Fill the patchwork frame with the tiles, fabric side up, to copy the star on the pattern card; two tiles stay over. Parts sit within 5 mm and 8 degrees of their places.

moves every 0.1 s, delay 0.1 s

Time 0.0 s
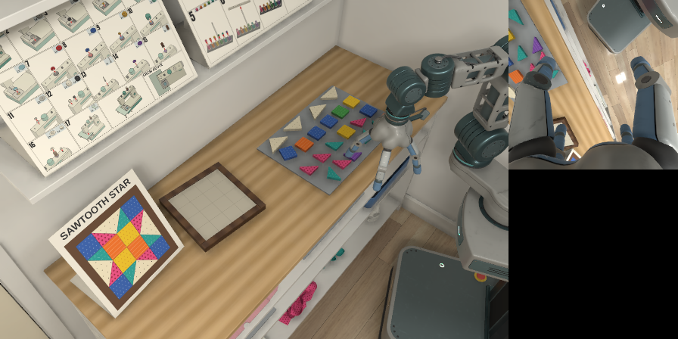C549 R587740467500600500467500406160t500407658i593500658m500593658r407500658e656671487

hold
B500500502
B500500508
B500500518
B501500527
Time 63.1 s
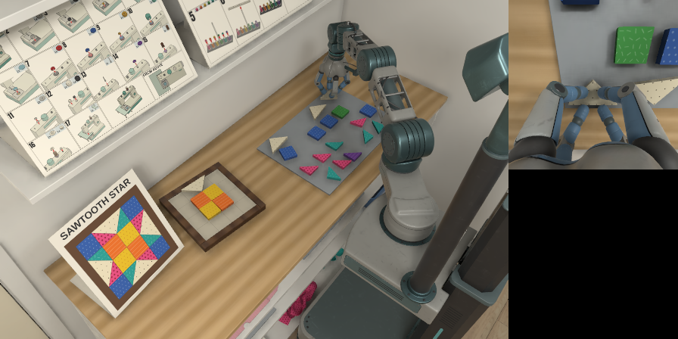C549 R573798612500600500400500494031t500475658i524500658m500524658r475500658e590716544

hold
R500492500
R499484499
R496483495500498500500
R492488490500497500500e501488494
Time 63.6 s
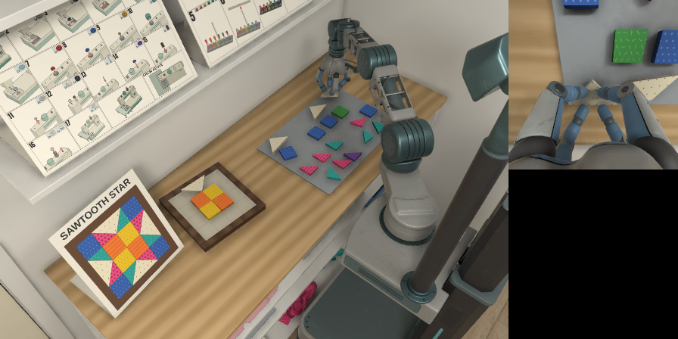C549 R572794612500600500400500493031t500475658i524500658m500524658r476500657e590714544

R484493481500495500500
R476496471500492500500
R465498459500489500500
R459499451499487500500
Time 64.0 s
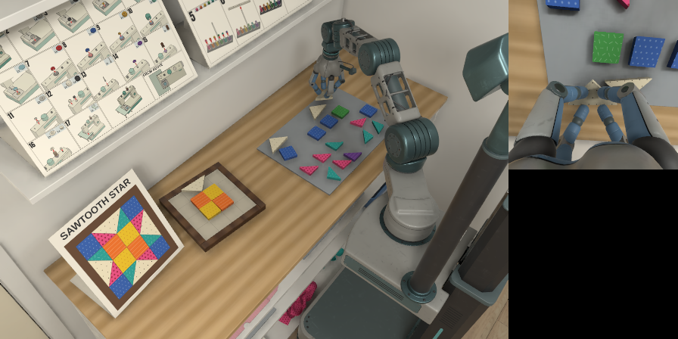C549 R564792602500600501401500484031t500475658i524500658m500524658r476500657e589706539

R456499447499485500500
R453500444499484500500
R452500442500484500500
R452500442500485500500
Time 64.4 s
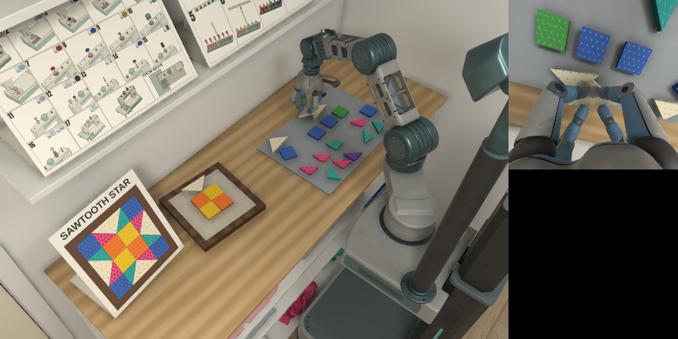C549 R544792579500600500408500462031t500475658i524500658m500524658r476500657e581695527

R452499443499485500500e479491474
R452500443499484500500e478495476
R453500443499484500500e477496476
R452500442499484500500
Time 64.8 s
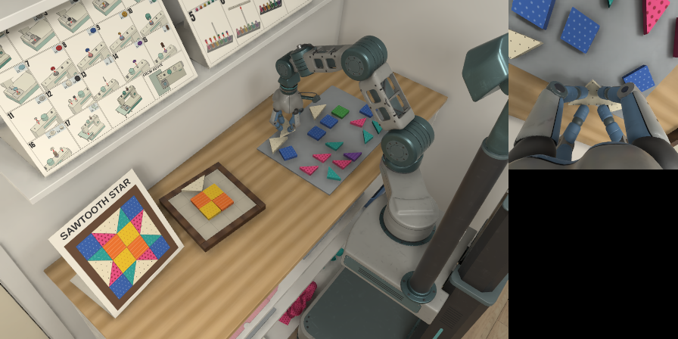C549 R523792554500600501419500441031t500475658i524500658m500524658r476500657e572690515

R452498442499484500500
R452496443500485500500
R452495443500485500500
R452494443500484500500
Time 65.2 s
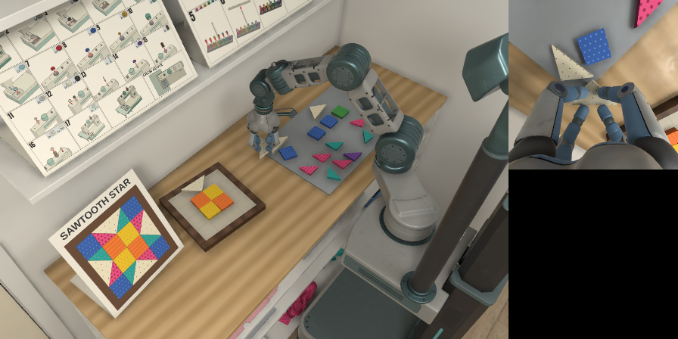C549 R503791529500600500435500424031t500475658i524500658m500524658r476500657e560689504

R452496443499484500500
R452498443499484500500
R452500443500484500500
R452500442500484501500e466515472
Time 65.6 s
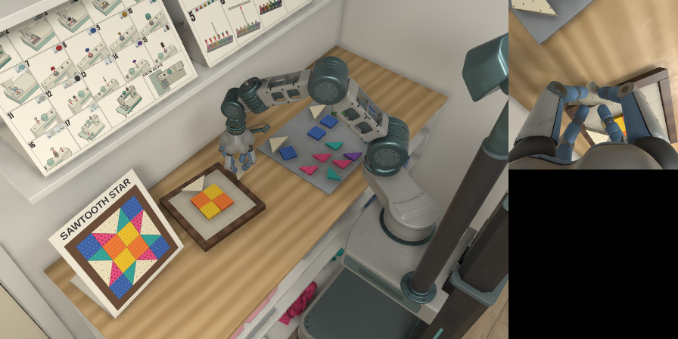C549 R482789505501600500455500411031t500475658i524500658m500524658r476500657e546691492

R453500443500485501500e466517471
R454501444500485501500e464519469
R455502447500485500500e465521469
R459502451500487500500
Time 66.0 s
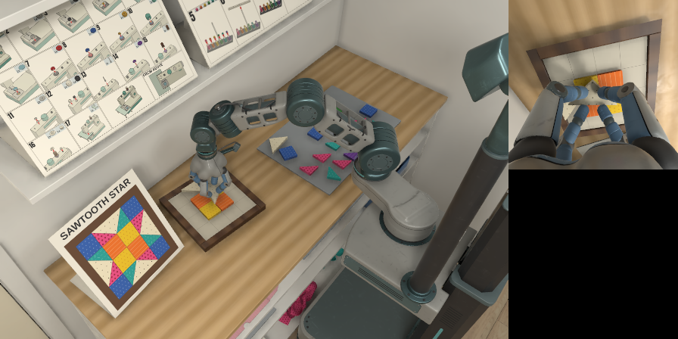C549 R461790480500600500476500403031t500475658i524500658m500524658r476500657e531698479

R467502461500489501500
R475502469500492501500
R484502481500495501500
R491501490500497501500
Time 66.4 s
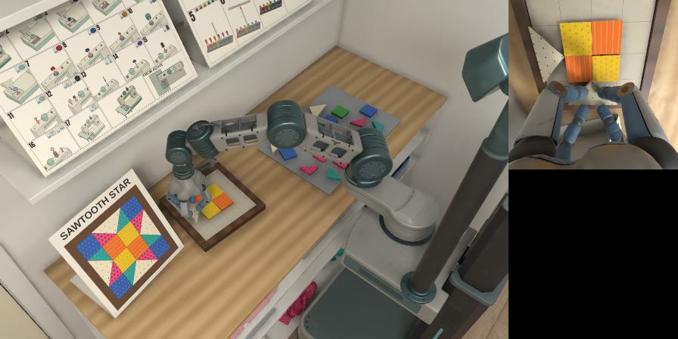C549 R448790464501600500491500400031t500475658i524500658m500524658r476500657e518706468

hold
hold
R500500500
hold
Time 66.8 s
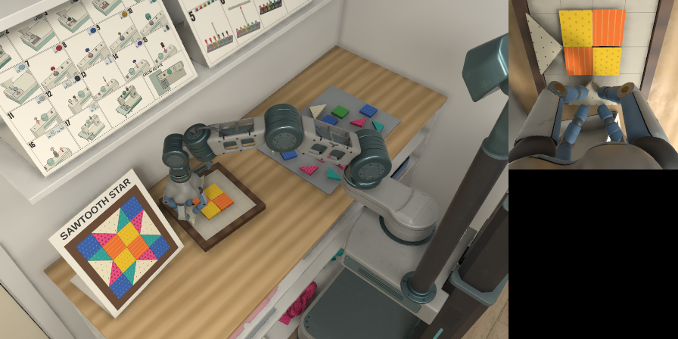C549 R447791463500600500493500400031t500475658i524500658m500524658r476500657e516708466

hold
R501503500
R501506500
R501508500
R501507500
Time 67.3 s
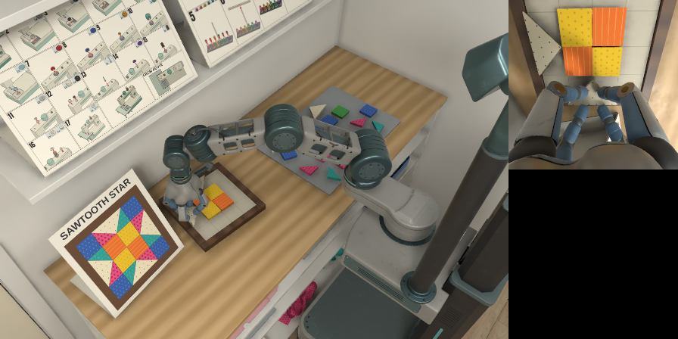C549 R447792463500600500493500400031t500475658i524500658m500524658r476500657e516708466

R501505501
R502504501
R501504501
R500504501
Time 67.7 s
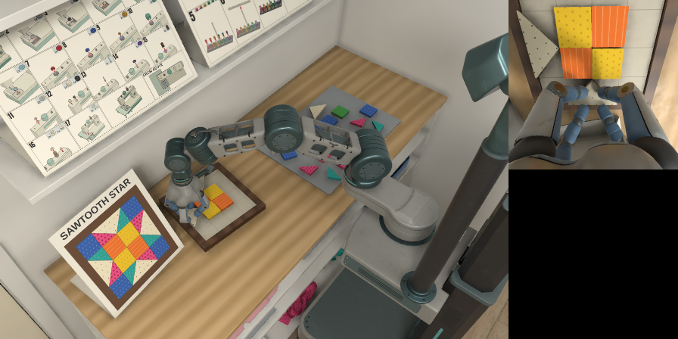C549 R447795463500600500493500400031t500475658i524500658m500524658r476500657e516709466

R500503501
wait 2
Rt500504499i493500497m500495498r503500498
Rt500501499i498500498m500498499r500500499
Rt500498500i503500499m500503500r497500500
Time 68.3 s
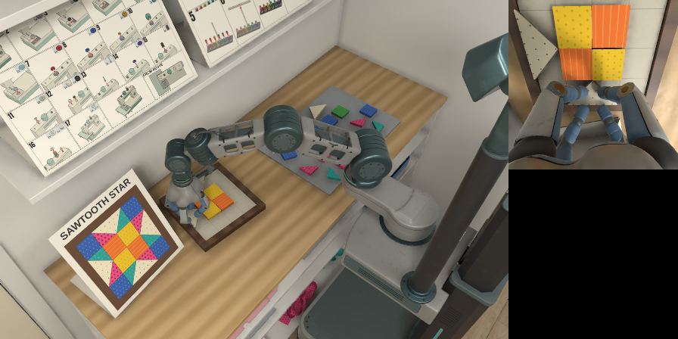C549 R447796463500600500493500400031t500475658i524500658m500524658r476500657e516709466

Rt500497500i504500499m500504500r496500501
Ri505500500m500505500
Ri503500500m500503500
Rm500501500r499500500
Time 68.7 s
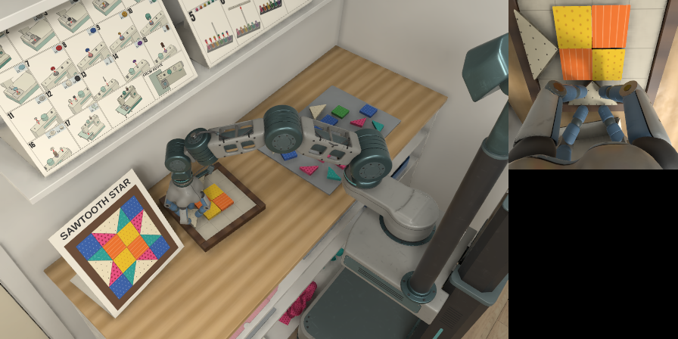C549 R447796463500600500493500400036t500472658i527500657m500527658r473500658e516709466

hold
hold
R501494501t500498500i502500500m500501500r498500500
R503489503500502500500
R510489511500505500500
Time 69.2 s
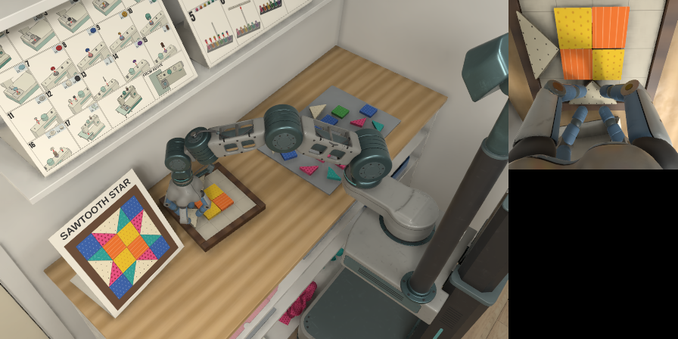C549 R447794463500600500492500400039t500471658i529500657m500529658r471500658e516709466

R517491520500509500500m500501500
R526493531500514500500
R534496539500518499500
R542498548499522499500
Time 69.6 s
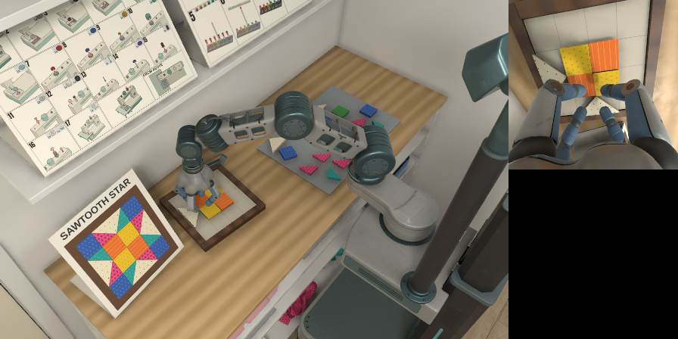C549 R456791474500600501476500403041t500470658i530500657m500530658r470500658e523702472

R547499553499525500500e538482534
R549499556500527500500
R549499557500527499500
R549500556500527499500
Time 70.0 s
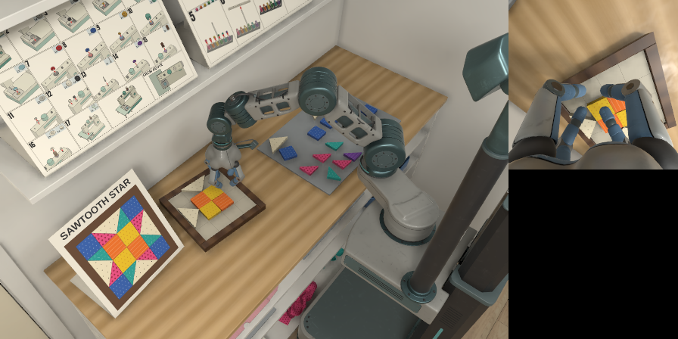C549 R477790497499600500441500419041t500470658i530500657m500530658r470500658e539694485

R550500557500527499500
R550500557500526500500
R549501556500526500500
R546502554500525499500
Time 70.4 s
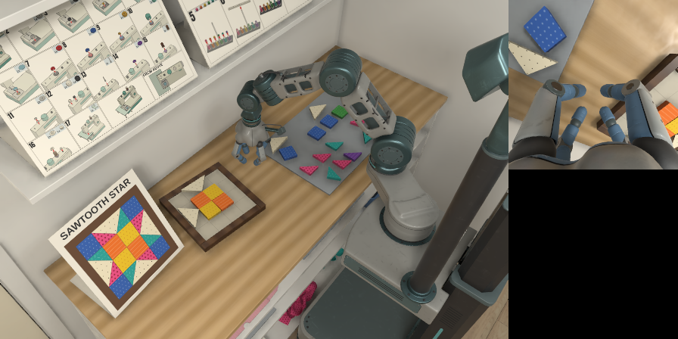C549 R498791521499600500415499448041t500470658i530500657m500530658r470500658e554688497

R542503549500523499500
R534505540500519499500
R526505530500514500500
R517504519500509500500
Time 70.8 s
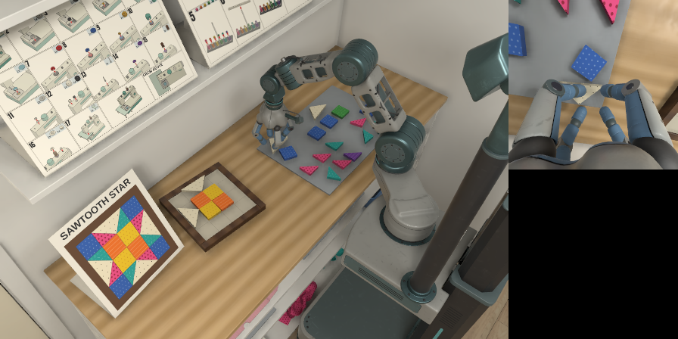C549 R515792540500600500403500478041t500470658i530500657m500530658r470500658e564687506

R509503510500505500500
R503502504
hold
hold
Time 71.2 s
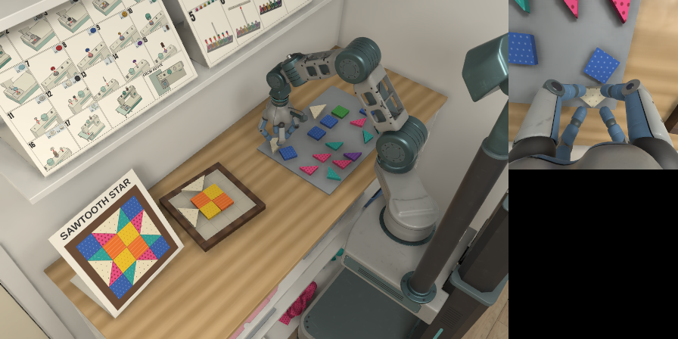C549 R518793544500600500401500484041t500470658i530500657m500530658r470500658e567688509

hold
R500507500e500505502
R500513500e497508504
R500513500e496507504
R499509500
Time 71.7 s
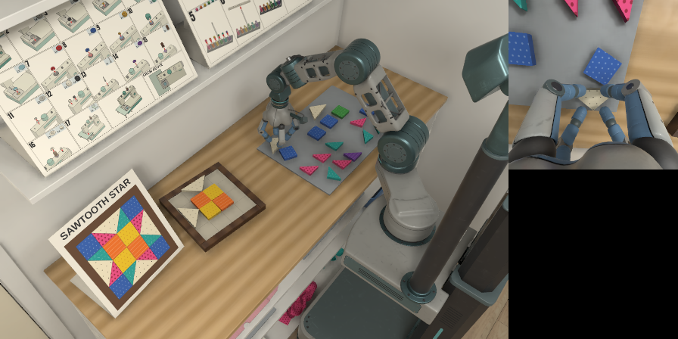C549 R519796544500600500401500484041t500470658i530500657m500530658r470500658e566689510

R500505500
hold
hold
hold
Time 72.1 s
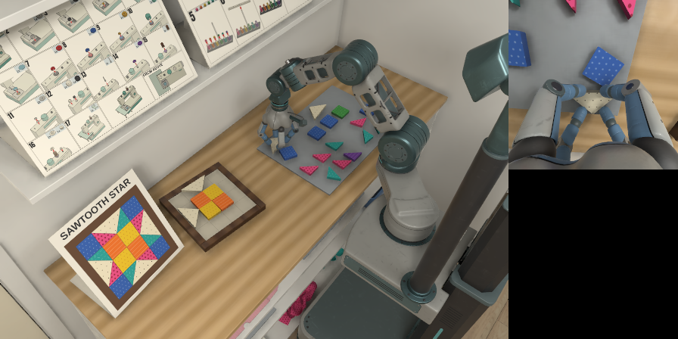C549 R518799544500600500401500484041t500470658i529500657m500530658r470500658e566690511

Rt500506500i497500501m500495500r506500500
Ri496500501
Rt500506500m500495500
Rt500506500i495500500m500494500r506500500
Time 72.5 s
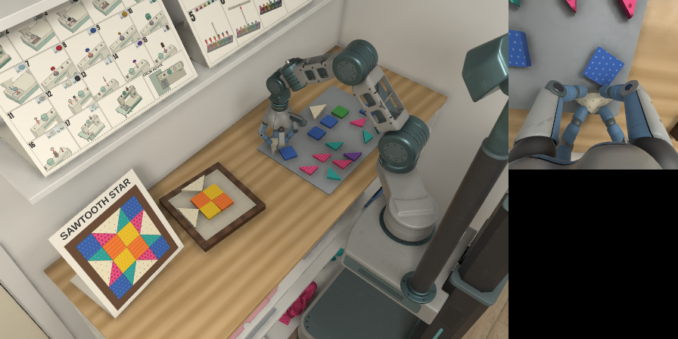C549 R518799544500600500401500484034t500474658i527500658m500527658r473500658e566690511

Rt500506500i494500500m500495500r506500500
Rt500501500i494500500m500499500r501500500
Rt500504498i497500498m500496498r504500498
Rt500507497i493500496m500491496r509500496
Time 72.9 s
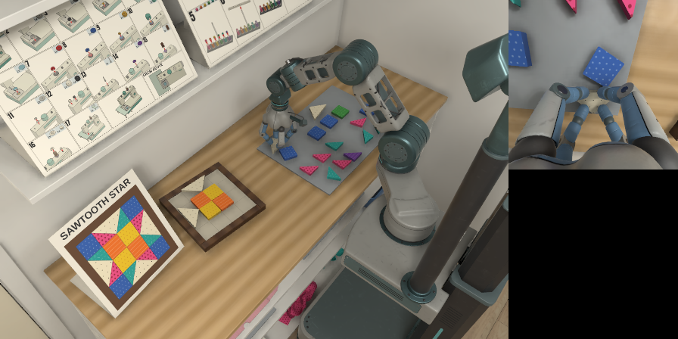C549 R518798544500600500401500484030t500477659i523500659m500525658r475500658e566690511

Rt500509496i490500495m500488495r512500495
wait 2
R500493500
R499485499
R497483494
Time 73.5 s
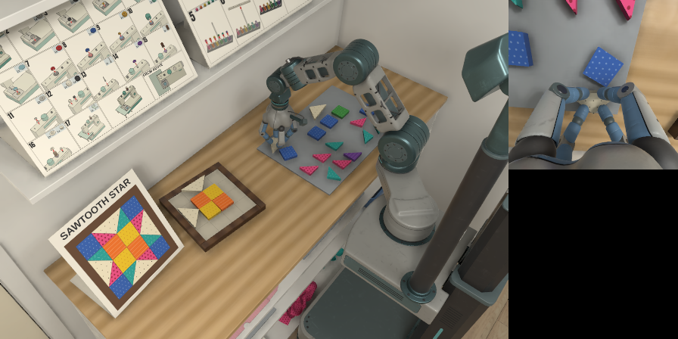C549 R518796544500600500401500484029t500478658i523500658m500526659r475500658e566690510

R493487487500501500500
R487493474500502499500
R481496461500503499500
R475496446500504500500
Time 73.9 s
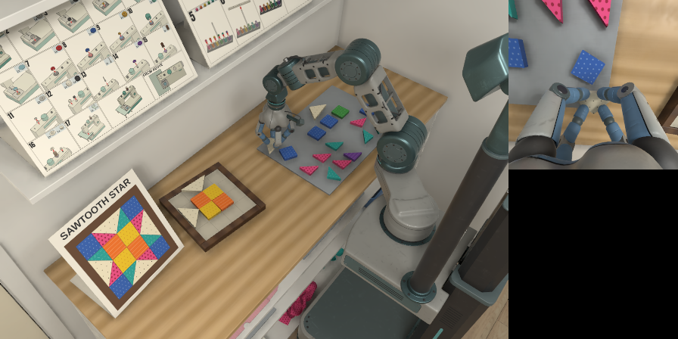C549 R514792536500600500401500486028t500479658i522500658m500526659r475500659e566687506

R470494436500505500500
R467495429500505500500
R465496425499505500500
R465498424499506500500
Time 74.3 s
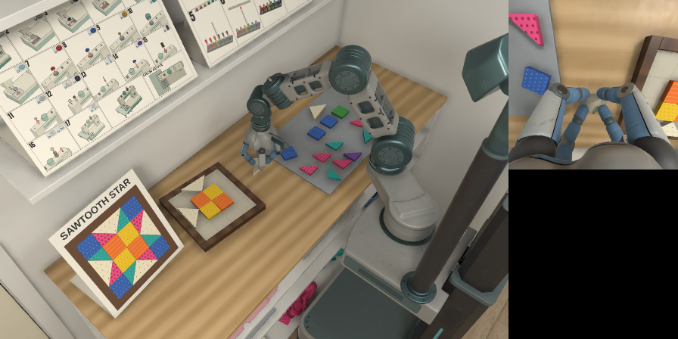C549 R501790508500600501400500493028t500479658i522500657m500526659r475500659e559683494

R465500425500506500500e474505467
R467501429500505500500
R470501435499505500500
R475502447499504500500
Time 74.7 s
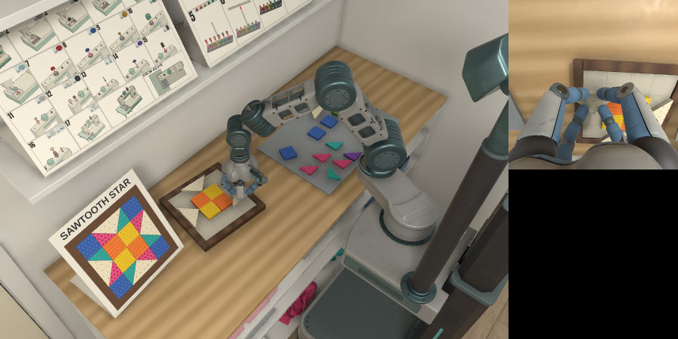C549 R486790477500600501400500502028t500479657i522500657m500526659r475500659e548685479

R481503460499503500500
R488502475
R494501487500501501500
R498500495
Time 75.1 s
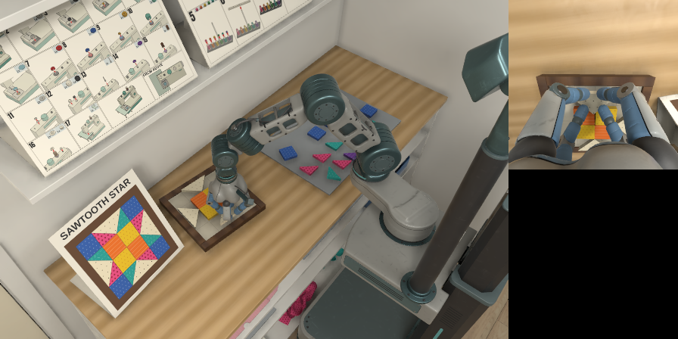C549 R479791461501600500400501506028t500479657i522500657m500526659r475500659e540687470

hold
hold
hold
R500503501
R500506501
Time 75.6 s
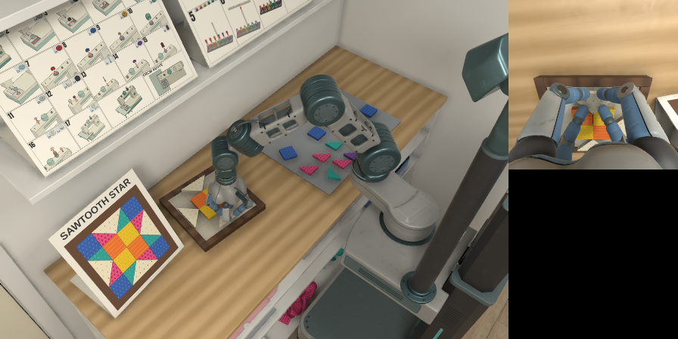C549 R479791461500600500400500506028t500479657i522500657m500526659r475500659e539687469

R500508501
R501507500
R500505501
R499504501
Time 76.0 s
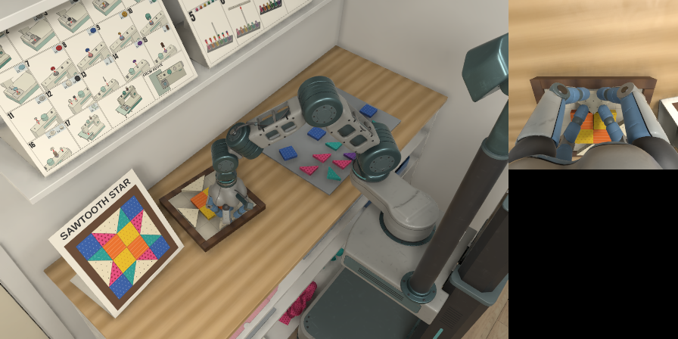C549 R479794461500600500400500506028t500479657i522500657m500526659r475500659e538689469

R499504501
R500504500
R500503500
hold
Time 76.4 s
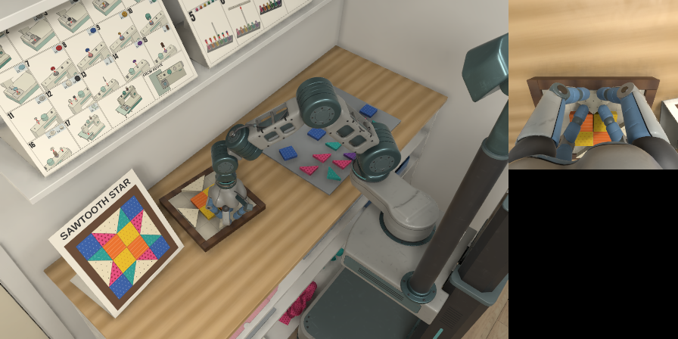C549 R478796461500600500400500506028t500479657i522500657m500526659r475500659e537689469

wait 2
Rt500503498i495500497m500491496r509500496
Rt500497499i502500499m500498498r502500498
Rt500493500i506500500m500502499r497500499
Rt500493501i507500501m500503499
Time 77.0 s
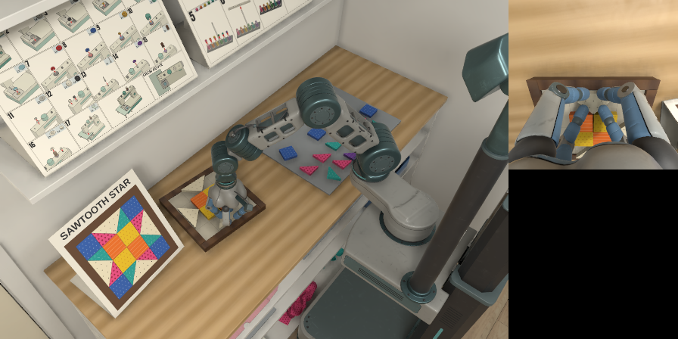C549 R478796461500600500400500506030t500477657i522500657m500526658r475500658e537689469

Rt500495501i506500501r496500500
Ri503500500m500502500r498500500
Ri501500500
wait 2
R501495501t500496500i504500500m500504500r496500500
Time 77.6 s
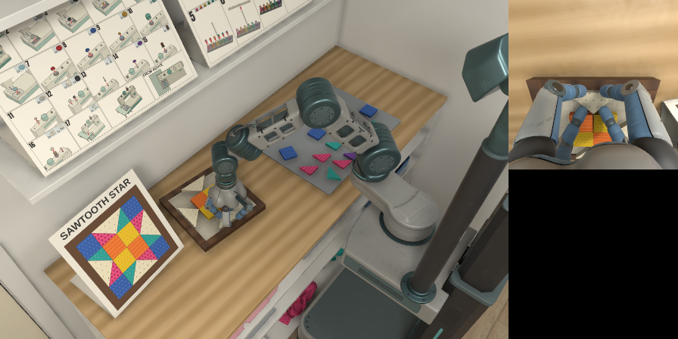C549 R478796461500600500400500506039t500471658i529500657m500529658r471500658e537689469

R503490504500501500500
R508488511500504500500
R513491520500506500500
R519494533500509500500
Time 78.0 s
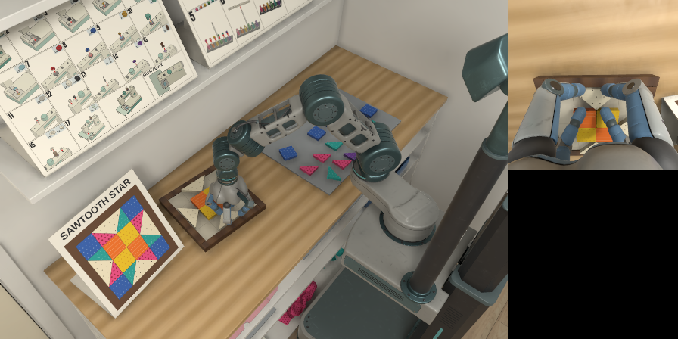C549 R480792463500600500400500509046t500467658i532500657m500532658r468500658e540688470

R526496543500512500500
R532498552500515500500
R536499557500517500500
R537500560500518499500e530495529
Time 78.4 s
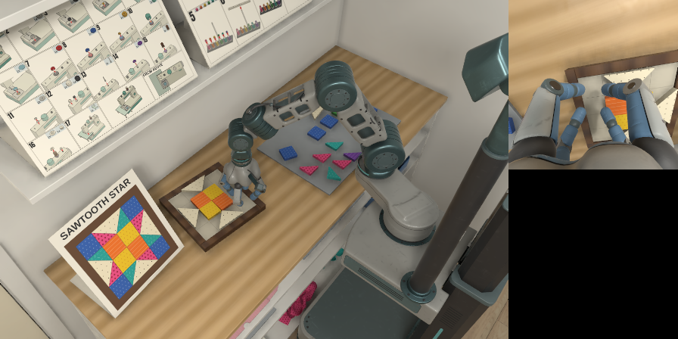C549 R491791481500600500403500526046t500467658i533500657m500533658r467500658e550683479

R538500561500518499500
R539500561500518500500
R538500561500518500500
R538500561500517499500
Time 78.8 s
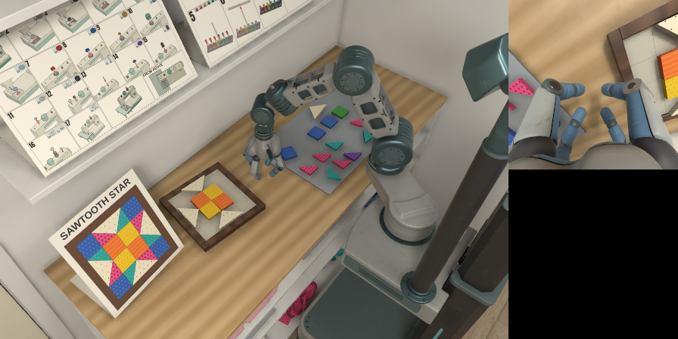C549 R507791507500600500414500551046t500467658i533500657m500533658r467500658e562681491

R538500561500517499500
R538500561500518500500
R538500561501518500500
R538500561501518500500
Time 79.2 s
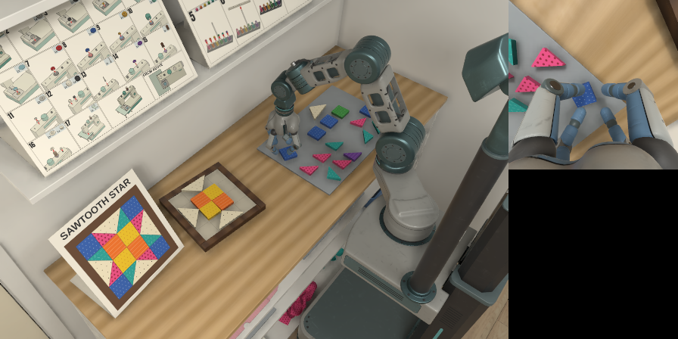C549 R524791533500600499430500572046t500467658i533500657m500533658r467500658e572681503

R538500561501518500500e519510528
R538500561500518500500e519513529
R538500560500517500500e516514529
R535502556501516500500e513515528
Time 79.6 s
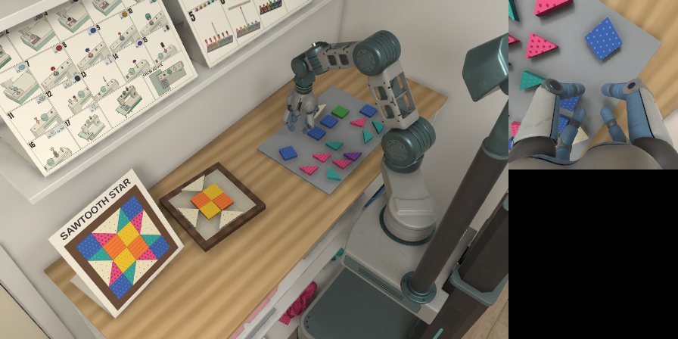C549 R541791559500600499452500588046t500467658i533500657m500533658r467500658e580685515

R532504552501515500500
R526505542501512500500
R520505532501509500500
R512504520501506500500
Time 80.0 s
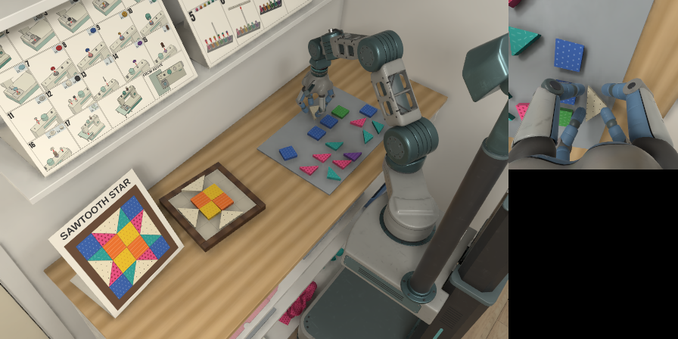C549 R555792581500600499472501596046t500467658i533500657m500533658r467500658e585692526

R506503511
R502501504501501499500
R500500501
hold
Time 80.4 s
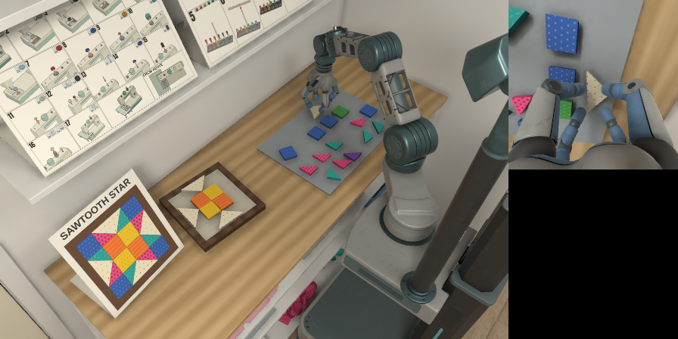C549 R558793587500600500478500598046t500467658i533500657m500533658r467500658e586695530

R500500500500500500500
R500501499
R500507499
R500513500
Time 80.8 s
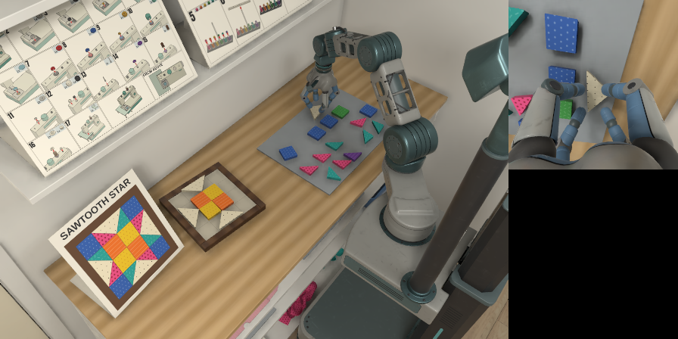C549 R558794587500600500478500598046t500467658i533500657m500533658r467500658e586695530

R500513500
R500509500
R500504499
hold
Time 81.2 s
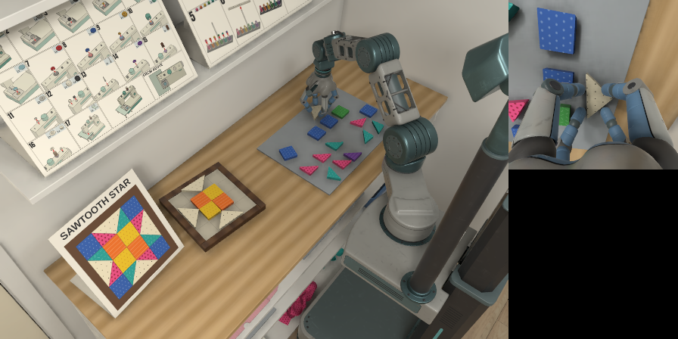C549 R558799587500600500478500598046t500467658i533500657m500533658r467500658e585697531

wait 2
Rt500506500i495500500m500495500r506500500
hold
Rt500506500i495500500m500495500
Rt500506500i495500500m500495500r506500500
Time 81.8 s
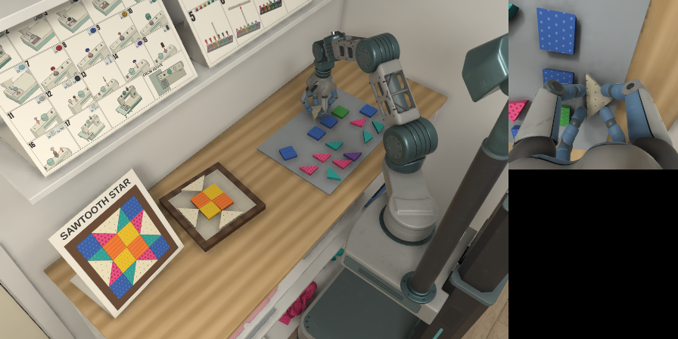C549 R558799587500600500478500598039t500471658i530500657m500530658r471500658e585697531

Rt500506500i495500500m500495500r506500500
Rt500506500i495500500m500495500r506500500
Rt500506500i495500500m500495500r506500500
R500501500t500502499i498500499m500497499r502500499
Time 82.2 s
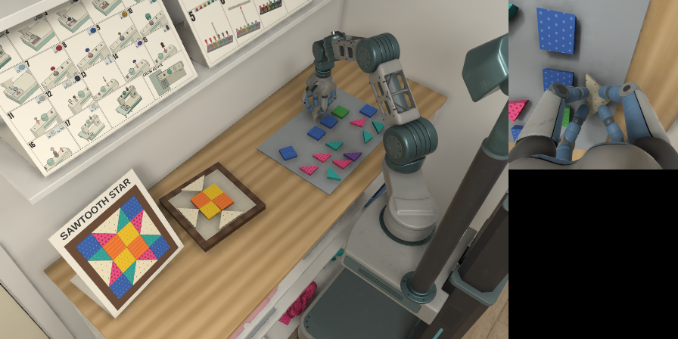C549 R558798587500600500478500598029t500478658i525500658m500525658r477500658e585697531

Rt500505497i494500497m500493497r506500497
hold
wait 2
R500492500
R499484499
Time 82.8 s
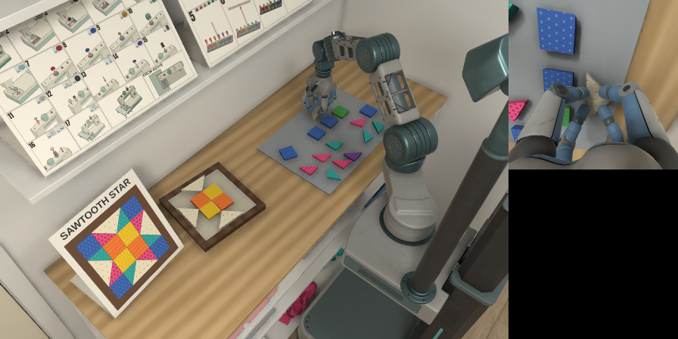C549 R558798587500600500478500598029t500478658i526500658m500526658r478500658e585697531

R496483495500499500500
R491489490500496500500
R482494479500492500500
R474497468499488500500
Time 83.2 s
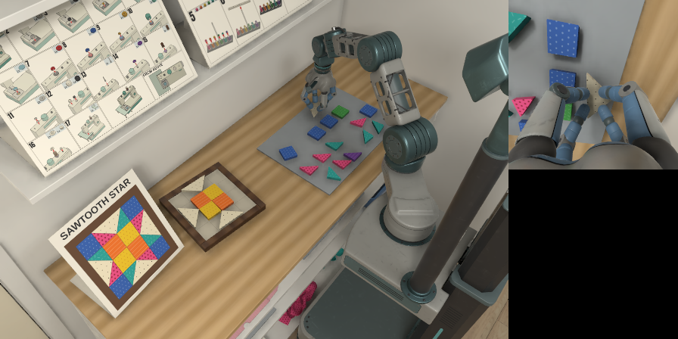C549 R556793585500600500475500597028t500478658i526500658m500526658r478500658e585694528

R465498457499483500500
R458499449500479500500
R453500442500477500500e481490473
R451500439500477500500e480493473
